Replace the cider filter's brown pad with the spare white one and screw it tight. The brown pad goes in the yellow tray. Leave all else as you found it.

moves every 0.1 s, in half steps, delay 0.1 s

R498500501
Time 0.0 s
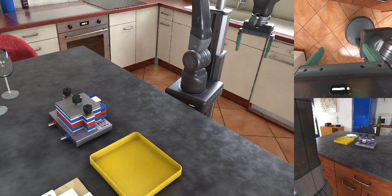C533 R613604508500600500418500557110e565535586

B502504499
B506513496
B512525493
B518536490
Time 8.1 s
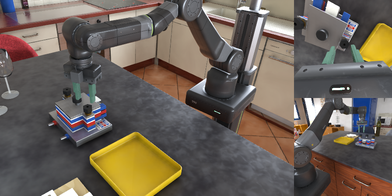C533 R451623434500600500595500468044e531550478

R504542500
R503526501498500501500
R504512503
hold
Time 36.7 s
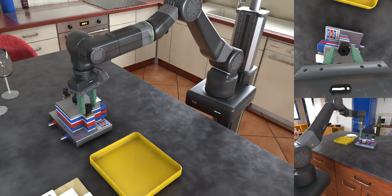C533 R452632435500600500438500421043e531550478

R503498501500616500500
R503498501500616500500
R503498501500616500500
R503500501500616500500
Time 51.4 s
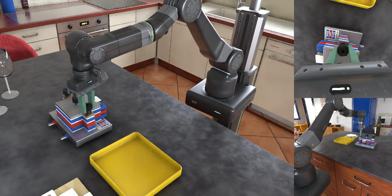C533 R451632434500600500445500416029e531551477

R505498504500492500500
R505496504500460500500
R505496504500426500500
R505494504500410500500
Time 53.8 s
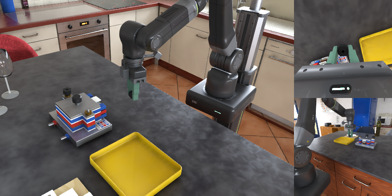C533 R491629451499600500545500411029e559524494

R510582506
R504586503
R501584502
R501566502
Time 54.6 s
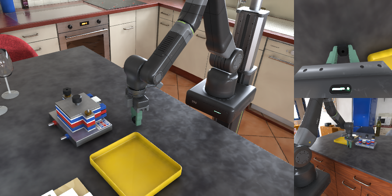C533 R493658452500600500545500411029e550532485

R501502502
hold
hold
hold
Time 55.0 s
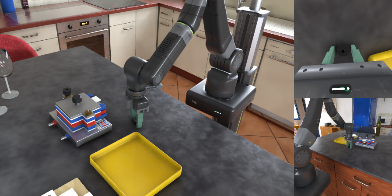C533 R493658452500600500545500411045e549533484

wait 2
R501470502
R501438502
R503410501
R503398501
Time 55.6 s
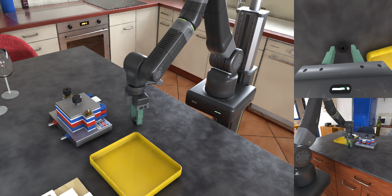C533 R493652452499600500545500411045e552530487

R498392501500504500500
R495396503500514500500
R482412505499544498500
R469434506499576498500
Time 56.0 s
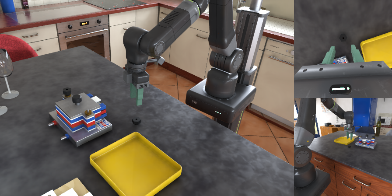C533 R493630452499600500541500409045e560523495

R463466507500594500500
R460490506500598500500
R458498507500600500500
R459498509500600500500
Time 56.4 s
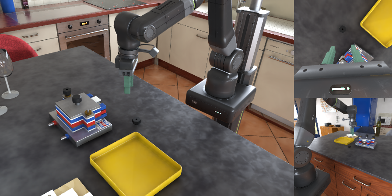C533 R485621453500600500478500402045e558524496

R461500508500600500500
R461500508500602500500
R461500508500602500500
R461498508500600500500
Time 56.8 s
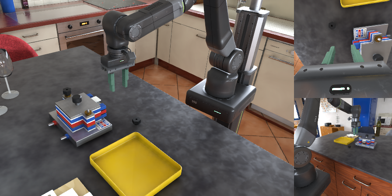C533 R476621454500600500417500445045e551527495

R460498506500600500500
R458498507500600500500
R461500508500600500500
R461498508501600502500
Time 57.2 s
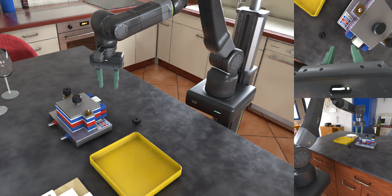C533 R466621456501600500401501517045e545531493

R461498508500600500500
R460498506500602500500
R460500506500602500500
R460498506501600502500
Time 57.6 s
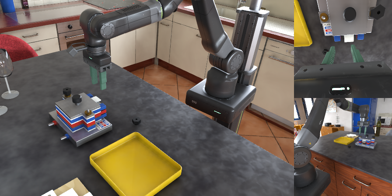C533 R457621457501600500440500580045e539536492

R461498508501600502500
R461498508498600501500
R460498506498600501500
R460498506500600500500
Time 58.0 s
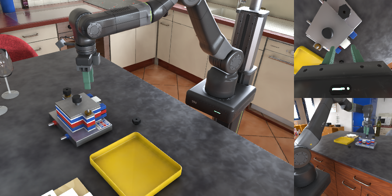C533 R448621459500600500511500599045e532541491

R460498506500602500500
R461498508500602500500
R461498508500600500500
R460498506501600502500
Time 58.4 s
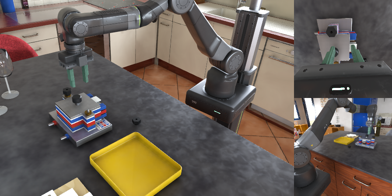C533 R439621460501600500577499564045e525548490

R460498506501600502500
R464498506499596503500
R472500506498578501500
R481498503500556500500
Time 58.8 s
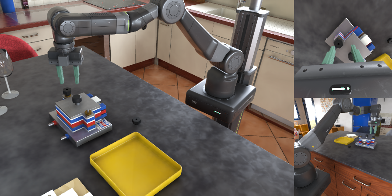C533 R429621462500600500600500496045e518556490

R492498502500530500500
R498498501
R503496501501502502500
hold
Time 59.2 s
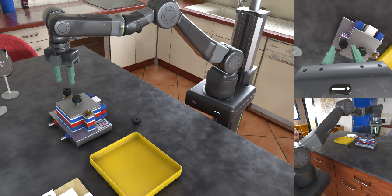C533 R426621462500600500595500470045e515560489

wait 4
R504498500
hold
hold
hold
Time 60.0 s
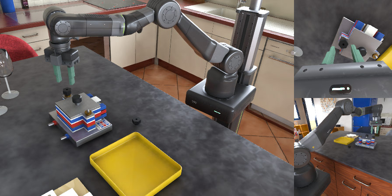C533 R426621462500600500595500469045e515559489

R504516500
R504534500
R504540500
R504538500498502501500
R504532500
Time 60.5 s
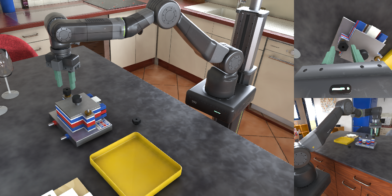C533 R427627462500600500595500469045e515560489

R503522501500500500500
R503512501
hold
hold
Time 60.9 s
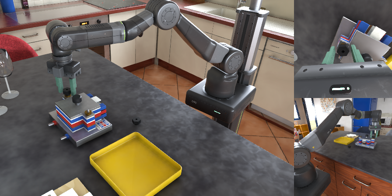C533 R427633462500600500595500469045e515560489

R503496501500500500460
R503498501500500500460
R503498501500500500460
R504498500
